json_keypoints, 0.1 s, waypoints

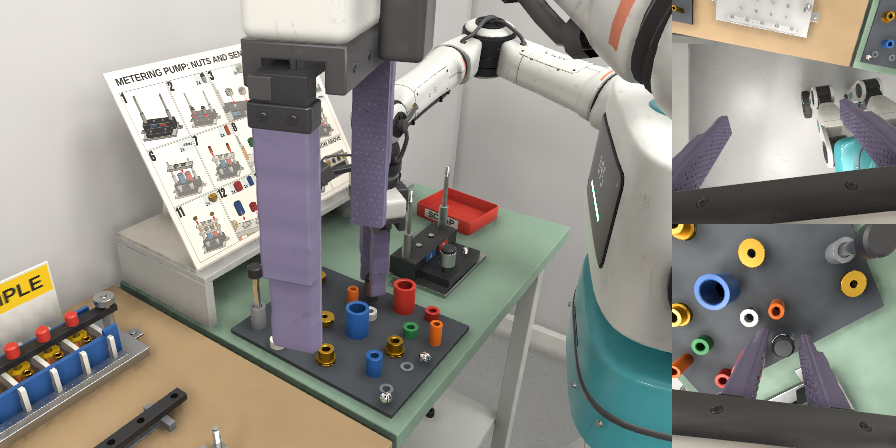R 417 -138 44, 0 0 -100, 53 -85 0, 37. L 330 320 366, 0 0 -100, 0 -100 0, 128. Base. Camera 240 609 549, 27 -84 -47, -95 -31 0
{"right": {"points": [417.4, -138.3, 164.4, 402.1, -114.2, 44.5, 432.2, -162.1, 44.3]}, "left": {"points": [329.9, 319.9, 485.7, 329.8, 245.6, 365.9, 330.0, 393.6, 365.6]}, "base": [0.0, 0.0, 0.000]}

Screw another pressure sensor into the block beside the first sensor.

{"right": {"points": [417.3, -138.3, 162.5, 402.3, -113.9, 42.6, 431.7, -162.2, 42.4]}, "left": {"points": [330.5, 319.3, 485.6, 330.4, 245.0, 365.7, 330.5, 393.0, 365.4]}, "base": [0.0, -0.9, 0.001]}
